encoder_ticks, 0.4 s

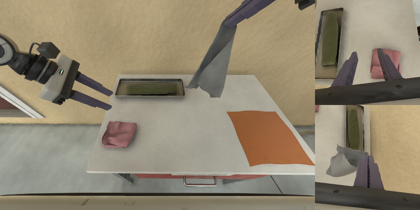R joints 125 58 -93 102 108 -72 -40, 527 -200 1211, 51 40 -77, 86 -15 49, 2. L joints 87 72 -83 119 109 -62 -42, 425 179 1000, 16 -57 -80, -99 -12 -11, 50. Torso joints 365. Base. Head 0 52. Camera 145 0 1327, 62 0 -79, 0 -100 0
3469,2713,988,3211,3275,1228,1594,2,3040,2871,1101,3403,3292,1344,1566,50,365,0,0,2048,2049,2639

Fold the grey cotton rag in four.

3462,2663,995,3256,3299,1290,1676,0,3038,2871,1100,3403,3291,1346,1565,50,367,0,0,2048,2049,2640
